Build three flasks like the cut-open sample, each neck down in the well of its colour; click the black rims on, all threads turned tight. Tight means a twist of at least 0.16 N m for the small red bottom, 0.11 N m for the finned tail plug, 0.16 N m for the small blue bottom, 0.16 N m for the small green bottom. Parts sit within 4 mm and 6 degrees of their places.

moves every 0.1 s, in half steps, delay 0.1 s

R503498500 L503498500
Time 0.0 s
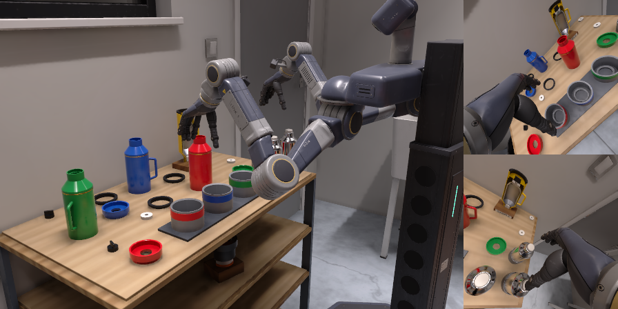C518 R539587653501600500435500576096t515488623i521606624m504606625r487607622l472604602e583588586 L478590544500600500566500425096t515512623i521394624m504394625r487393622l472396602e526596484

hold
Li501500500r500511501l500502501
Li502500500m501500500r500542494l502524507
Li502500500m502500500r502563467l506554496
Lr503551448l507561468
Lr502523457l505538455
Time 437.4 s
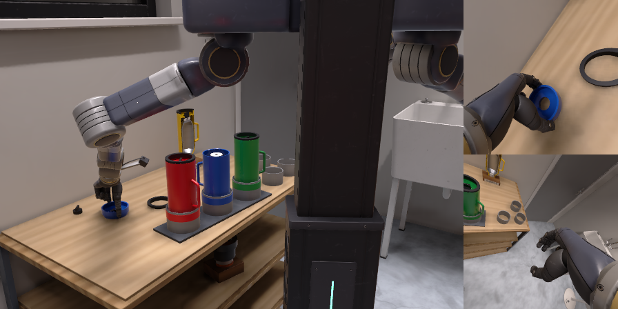C518 R600569572500600500478500597044t515517624i524576625m506576625r490540566l478539559e660558507 L404651560500600500545500411083t515503624i524404625m506405625r490460566l478461560e428558471

Lt503450493i499525500m500524497
Lr500500497l501499497
Lt503451492i498526499m499526496r500500497
Lt503452492l500500498
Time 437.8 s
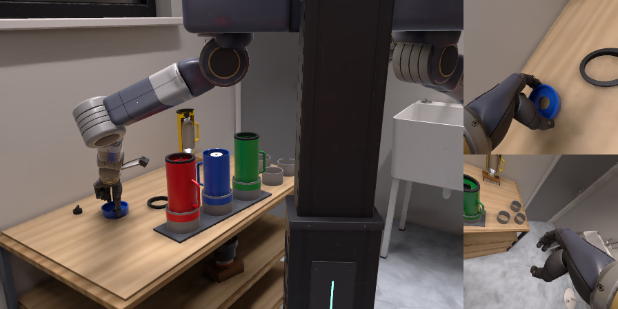C518 R600569572500600500478500597044t515517624i524576625m506576625r490540566l478539559e660558507 L404651560500600500545500411079t515499625i525405625m507405625r490460563l479461557e428559471

Lr500500497l500500498
L506478502500498503500
L513442506503496507500r500499497l500499498
L525418513504492512500
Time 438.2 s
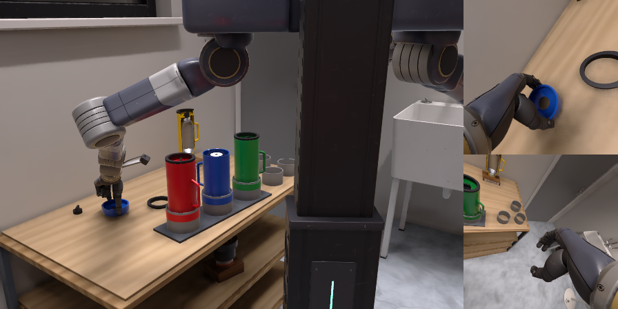C518 R600569572500600500478500597044t515517624i524576625m506576625r490540566l478539559e660558507 L404649561499600500545500411079t515499625i524405625m506405625r490460559l479460554e429559470

L543412523504488515500r500499498l500499498
L558414529506486516500e517530493
L567420530506486519500e516530509
L575426529506486516500m501526497r499499499l500499499e514530522
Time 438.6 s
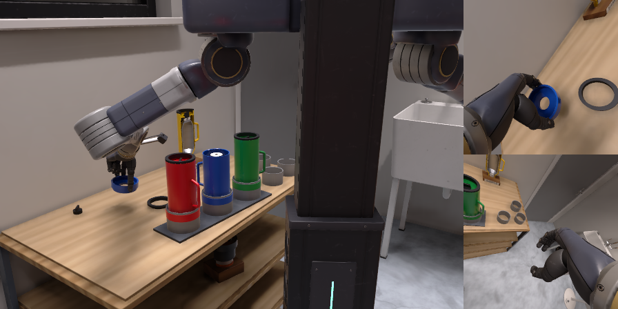C518 R600569572500600500478500597044t515517624i524576625m506576625r490540566l478539559e660558507 L414628566487599504553510416079t515499625i524405625m505405625r490459557l478459552e432563465

L583432525505488513500e510526534
L585436519505490511500e506520543
L588438514503492507500e503516551
L590442508500494503500e504512557
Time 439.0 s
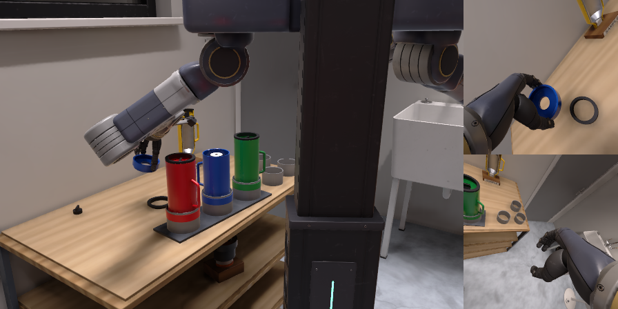C518 R600569572500600500478500597044t515517624i524576625m506576625r490540566l478539559e660558507 L432613572477597506559519422079t515499625i524405625m507405625r490458556l478458551e434569471

L591444503e504508560
L594446498500500497500e506506561
L595450491497500493500e508504565
L595454487495502489500e512504565
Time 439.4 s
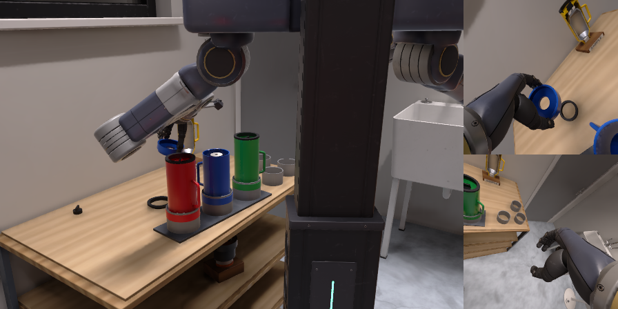C518 R600569572500600500478500597044t515517624i524576625m506576625r490540566l478539559e660558507 L453601573478597506561519423079t515499625i525405625m507405625r490458556l478458551e435571483

L596456482495506487500e516506563
L595464477494508484500e520508558
L595474470494508481500e525512552
L584496469494508481500e526518533
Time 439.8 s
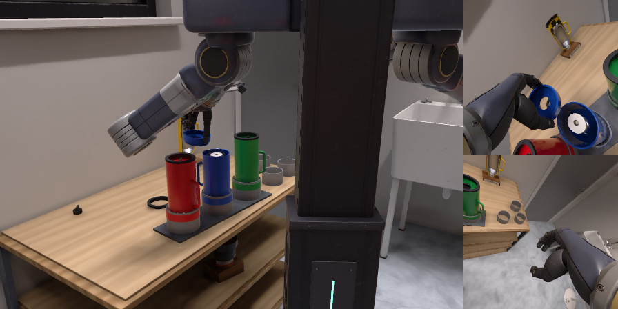C518 R600569572500600500478500597044t515517624i524576625m506576625r490540566l478539559e660558507 L475592568489599504559509420079t515499625i524405625m507405625r490458556l478458551e439572497

L560524474494508484500
L534530483495506489500
L514516490
hold
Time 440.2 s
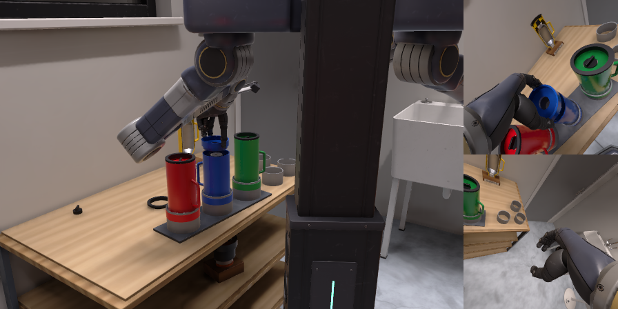C518 R600569572500600500478500597044t515517624i524576625m506576625r490540566l478539559e660558507 L486596564499600500556501417079t515499625i525405625m507405625r490458556l478458551e443577499

hold
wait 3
L498500499
hold
hold
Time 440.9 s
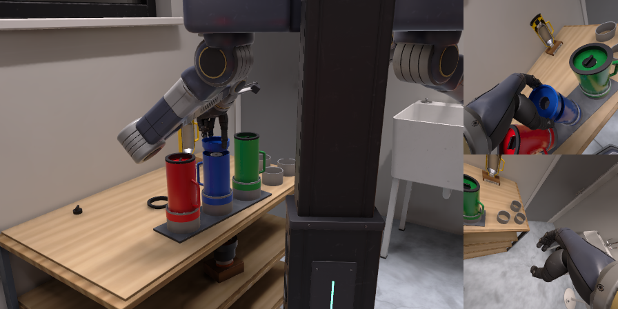C518 R600569572500600500478500597044t515517624i524576625m506576625r490540566l478539559e660558507 L487596563499600500555500417079t515499625i525405625m507405625r490458556l478458551e444577499

L500498497
hold
L500500497
L500510497
L501518496
L500518497
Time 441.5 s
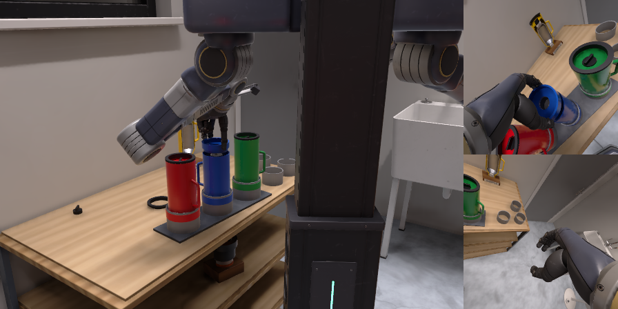C518 R600569572500600500478500597044t515517624i524576625m506576625r490540566l478539559e660558507 L487598563499600500555500417079t515499625i525405625m507405625r490458556l478458551e444577498

L501516498i497526500r500499499
L501512498
L500508497501508498500
L498508499498544499500e468478455
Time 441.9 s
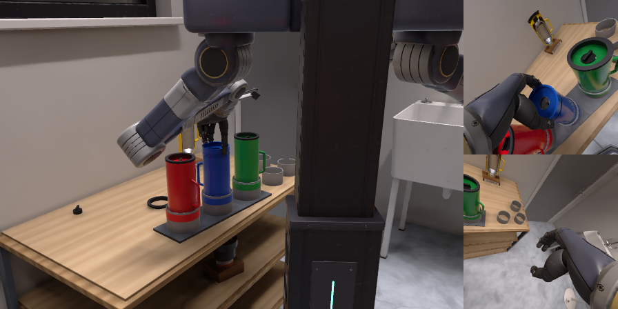C518 R600569572500600500478500597044t515517624i524576625m506576625r490540566l478539559e660558507 L487601563499600500555501417079t515500625i524405625m507405625r490457556l478458551e444579496

L498508499498580499500e445452429
L498508496498596499500e441436421
L498508496498600499500e448428436
L500508497498596499500e455424460
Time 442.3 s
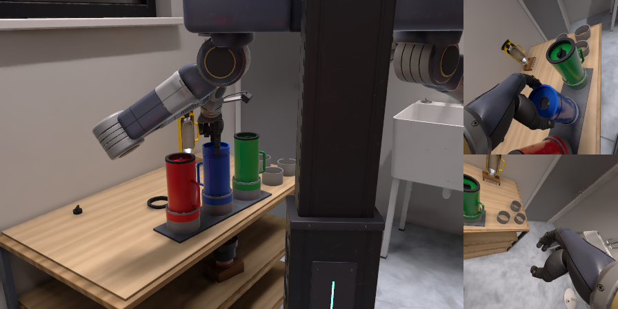C518 R600569572500600500478500597044t515517624i524576625m506576625r490540566l478539559e660558507 L487601563499600499498499400079t516499625i524405625m506405625r490457556l478458551e434569483

L500508497498590499500e463428486
L498506499498588499500e474444509
L498506499498588499500
L498506499498590499500
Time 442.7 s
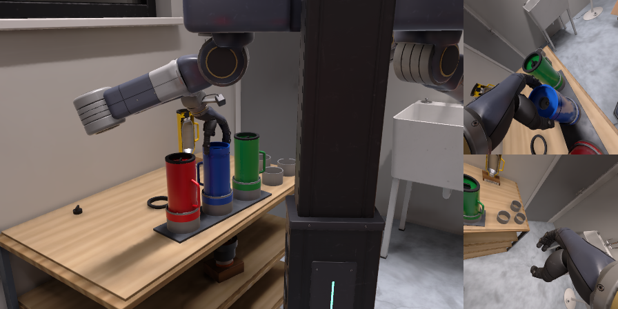C518 R600569572500600500478500597044t515517624i524576625m506576625r490540566l478539559e660558507 L487601563499600499442499419079t516499625i524405625m506405625r490457556l478458551e426554480

L498506499498596499500
L498506499500600500500
L501504498500602500500e514488591
L501504498497602500500
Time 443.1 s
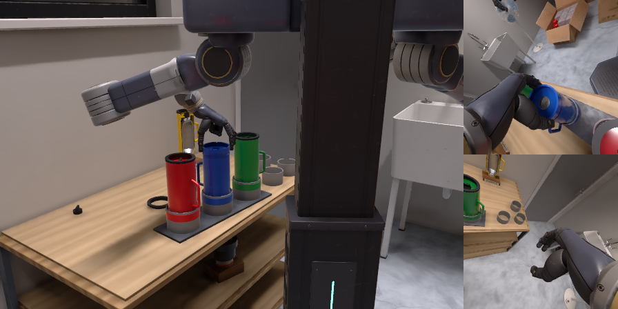C518 R600569572500600500478500597044t515517624i524576625m506576625r490540566l478539559e660558507 L486601563499600500401499486079t516499625i524405625m506405625r490457556l478458551e427552492

L501504498497602500500e529478601
L501504498500602500500
L501504498500602500500e542476593
L501504498499602502500e545466588
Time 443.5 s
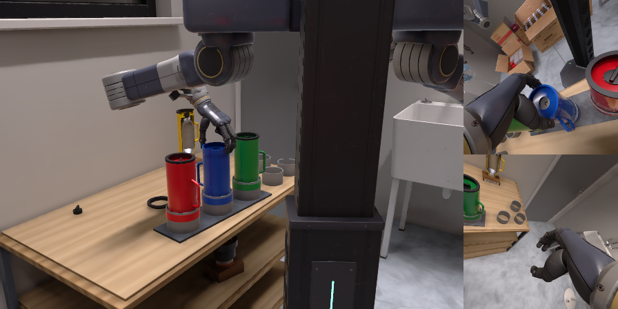C518 R600569572500600500478500597044t515517624i524576625m506576625r490540566l478539559e660558507 L486601563499600500419499559079t516499625i524405625m506405625r490457556l478458551e432548512

L501504498499602502500e546442584
L501502498500582500500e539434567
L501502498500542500500
hold
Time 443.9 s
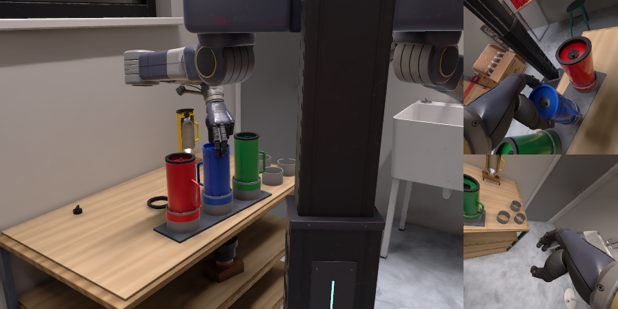C518 R600569572500600500478500597044t515517624i524576625m506576625r490540566l478539559e660558507 L487601564499600500471499596079t516499625i524405625m506405625r490457556l478458551e441536529

hold
hold
L502500497t501457494i498524500m500523497
L502498497t500480500i499511501m500511500
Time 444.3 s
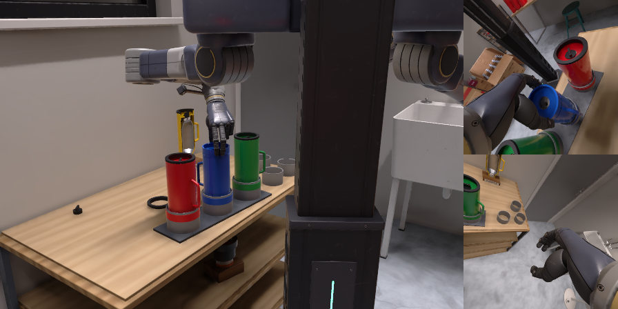C518 R600569572500600500478500597044t515517624i524576625m506576625r490540566l478539559e660558507 L486601563499600500473500596079t516499625i524405625m506405625r490457556l478458551e441535530

Lt500501500i500499500m500499500
L500498497t500501500i500498500m500498500
Lt500502500i500497500m500497500
Lt500502500i500496500m500496500
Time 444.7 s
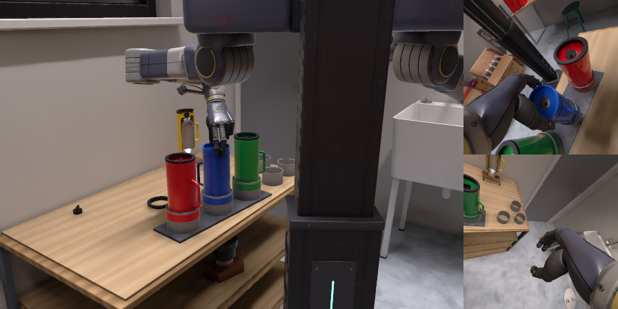C518 R600569572500600500478500597044t515517624i524576625m506576625r490540566l478539559e660558507 L487601563499600500473500596084t516502624i524403625m506403625r490457556l478458551e441535530

Lt500509499i500492499m500491500r500501502l500501501
L501498498500494500500t499509499r500502506l501502505
L501498498500458500500r500501504l500501503e482506477
L500500497500420500500r500502504l501502505
L498500496503404500500r500501505l501501504e453516432
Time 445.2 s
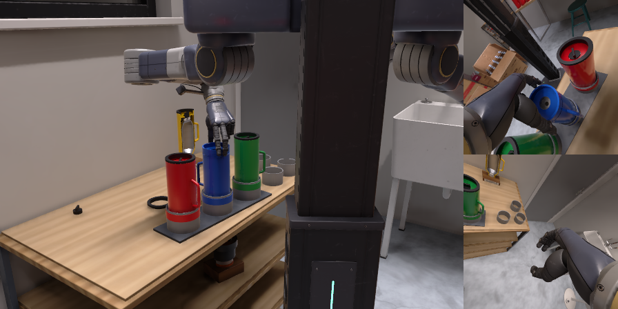C518 R600569572500600500478500597044t515517624i524576625m506576625r490540566l478539559e660558507 L487601564498600500460500592096t515512623i524395624m506394625r490459560l478460554e440536528

L498498496503400500500
L500498497500400500500r500499503e455510414
L501498498501402498500l500500501
L501498498502402501500r500500501l500500501e468502411
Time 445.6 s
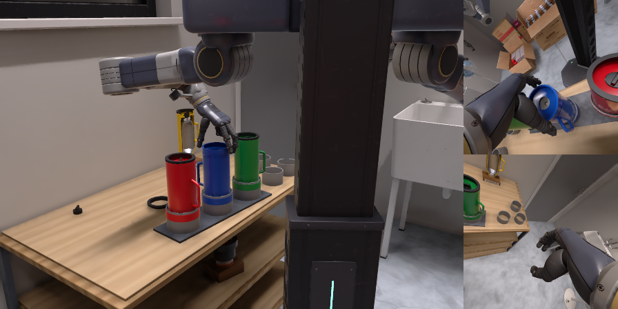C518 R600569572500600500477500597044t515517624i524576625m506576625r490540566l478539559e660558507 L486601563499600500408499539096t515512623i524394624m506394625r490460565l479461558e429539511

L502500497502400501500
L502500497503400500500e480478422
L501498498503404500500e483446444
L500498497502418501500
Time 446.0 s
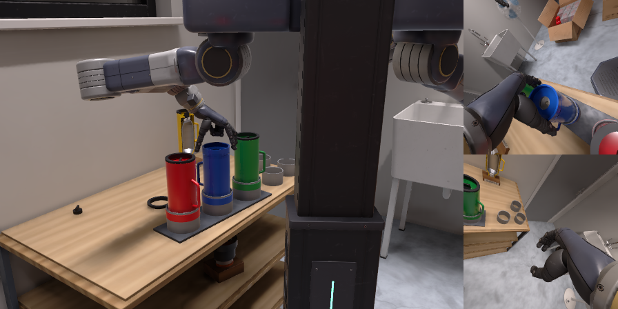C518 R600569572500600500478500597044t515517624i524576625m506576625r490540566l478539559e660558507 L486601563498600500407498464096t515512623i524394624m506394625r490460566l479461559e423537491

L501500498501432498500
Re499498502 L503500500501438498500e499484492
L502498497500438500500e501532488
L502498497500438500500
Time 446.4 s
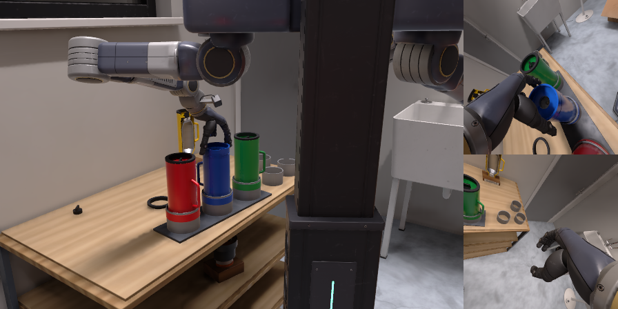C518 R600569572500600500478500597044t515517624i524576625m506576625r490540566l478539559e660558507 L486601563498600500440499420096t515512623i524395624m506394625r490460566l479461559e421528487

L500498500502436501500
L499500502502426501500
L499500502502410501500e525588547
L499498502503402502500
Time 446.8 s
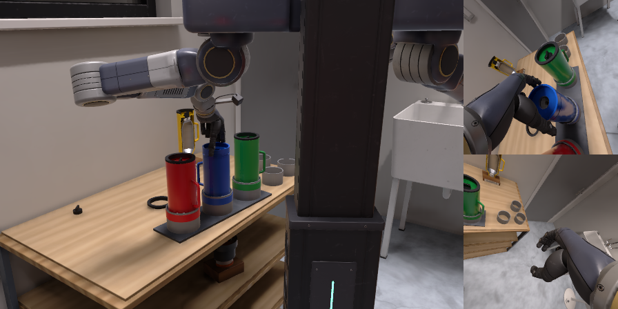C518 R600569572500600500478500597044t515517624i524576625m506576625r490540566l478539559e660558507 L487601563499600499487499401096t515512623i524395624m506394625r490460566l479461559e423543486

L500498500503400502500
L501500498500426503500e545552581
L500500497499466502500
hold
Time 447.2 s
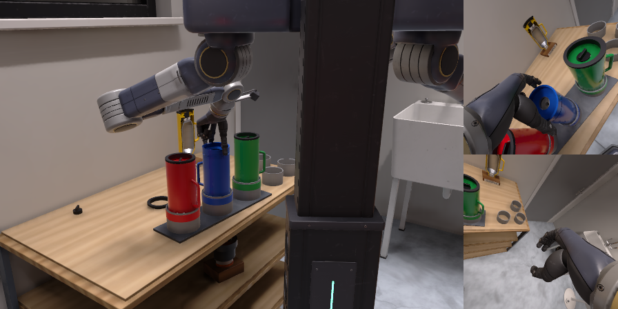C518 R600569572500600500478500597044t515517624i524576625m506576625r490540566l478539559e660558507 L487601563499600501548501412096t515512623i524395624m506394625r490460566l479461559e432559502

hold
hold
Lt500492501i500506501m500503500
Lt500490501i500508501m500505500
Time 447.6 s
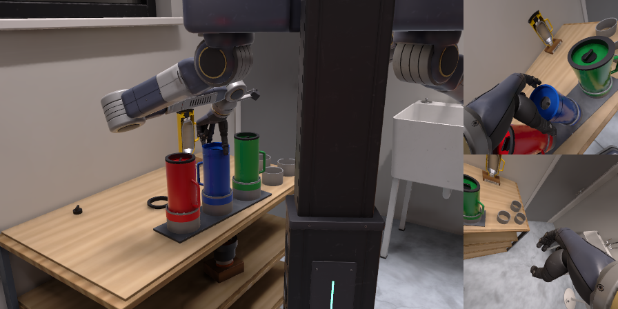C518 R600569572500600500478500597044t515517624i524576625m506576625r490540566l478539559e660558507 L486601563499600500555501417096t515512623i524395624m506394625r490460566l479461559e433559503

L501500498i500507501m500505500
Lt500494500i500505500m500505500
Lt500493500i500505500m500505500
Lt500498501i499500500m500505500
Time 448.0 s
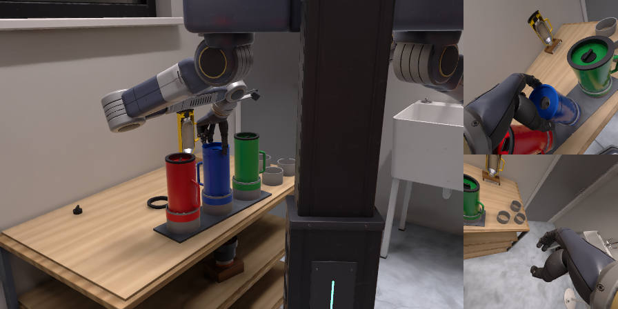C518 R600569572500600500478500597044t515517624i524576625m506576625r490540566l478539559e660558507 L487601563498600500555501416086t515503624i524403626m506399625r490460566l479461559e433559504

Li500499500m500505500
Lm500505500
Lt500491501i500504501m500502500
Lt501472500i499513502m500510500r500499498l500500498
Lt502455495i499522501m500519499r500500497
Lt503450491i498525500m500524497r500500497l501500497
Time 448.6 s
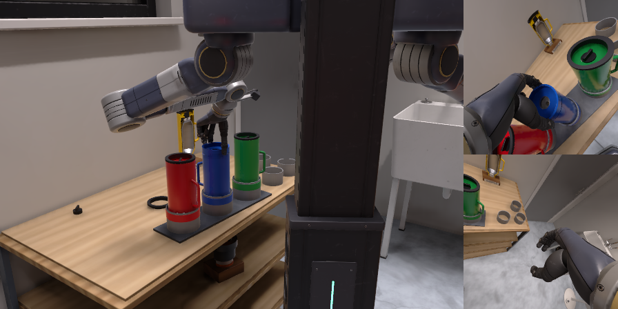C518 R600569572500600500478500597044t515517624i524576625m506576625r490540566l478539559e660558507 L487601563499600500555501416080t515500625i524404626m506404625r490460565l478461558e433559504

Lt502452492i498525500r500500497
Lr500500497l501499498
Lr500500497l501499498
L500506497r500500497l500500498
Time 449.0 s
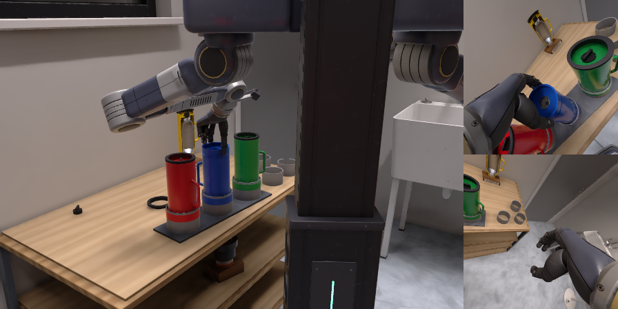C518 R600569572500600500478500597044t515517624i524576625m506576625r490540566l478539559e660558507 L487601563499600500555501416079t515498625i524404626m506404625r490460561l479460555e433559504

L500514497500504500500l500500498
L498514499500538500500r500499497l500500498
L498514499499578502500e453440428
L497514498497598500500t504452492l500499498e450414418
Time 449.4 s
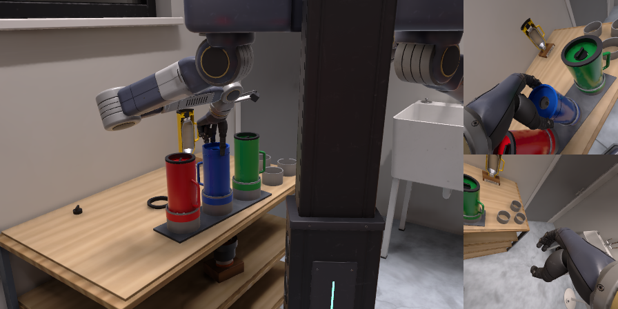C518 R600569572500600500478500597044t515517624i524576625m506576625r490540566l478539559e660558507 L487601563498600501537501407079t514499625i524405626m506405625r490459558l479460553e431558500

L498514496497600500500e461404433
L498514496498588499500t505452492r499499499e476406461
L500514497498572499500e487404494
Re500502500 L500512497498566499500e497404515
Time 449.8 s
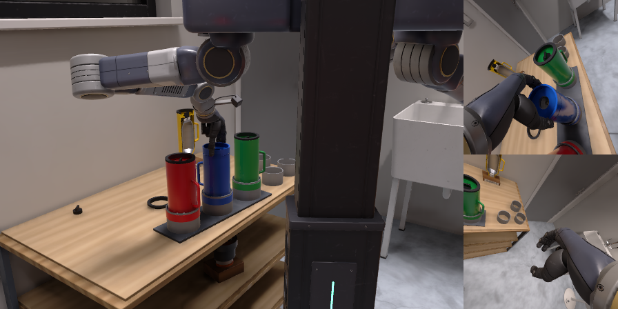C518 R600569572500600500478500597044t515517624i524576625m506576625r490540566l478539559e660558507 L487602563498600501469500405079t514499625i524405626m506405625r490458557l478459551e422536487

L497512498498560499500t503451492m500523498r500498499l500499500e506420526
L494512498498552499500e506466519
L497512498497552500500e497528500
L498512496497554500500
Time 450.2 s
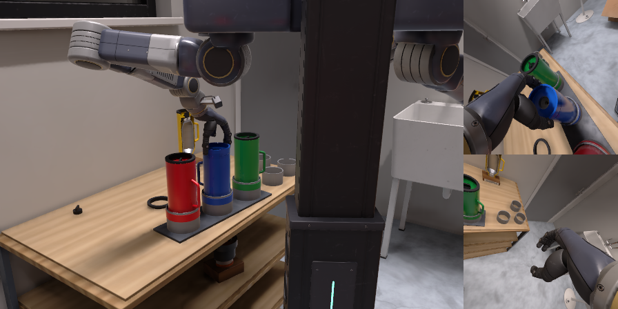C518 R600569572500600500478500597044t515517624i524576625m506576625r490540566l478539559e660558507 L487602563498600501431499427079t515499625i524405626m506405625r490457556l478458551e422520490

L498512496498566499500
L500510497498580499500
L501510498499592502500e514542559
L501510498499598502500e523524582
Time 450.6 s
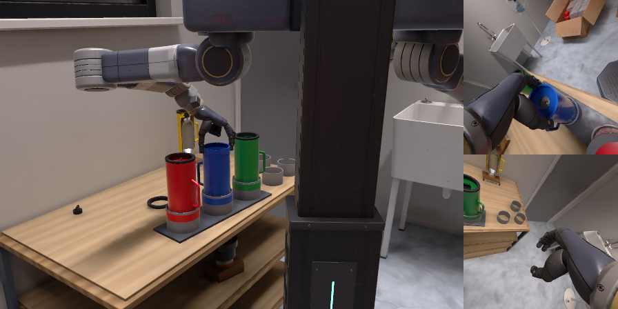C518 R600569572500600500478500597044t515517624i524576625m506576625r490540566l478539559e660558507 L486602563499600502404500472079t515499625i524405626m506405625r490457556l478458551e422533492

L501510498497600500500e530512592
L500510497498602503500e538506595
L500510497499602502500e545498596
L500510497499602502500e550494589
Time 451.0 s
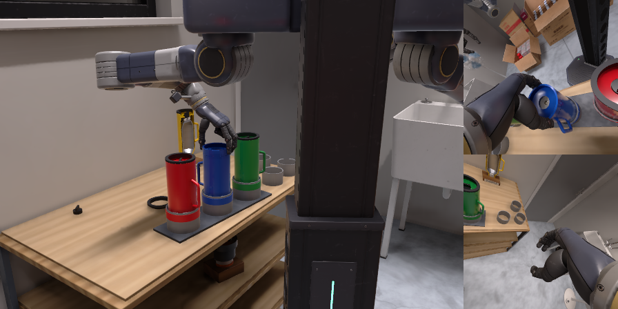C518 R600569572500600500478500597044t515517624i524576625m506576625r490540566l478539559e660558507 L486602563500600502411499546079t515499625i524405626m506405625r490457556l478458551e428536510

L500510497499602502500e556492587
L502508497498602503500e558488578
L502506497500574503500
L500502497500534503500
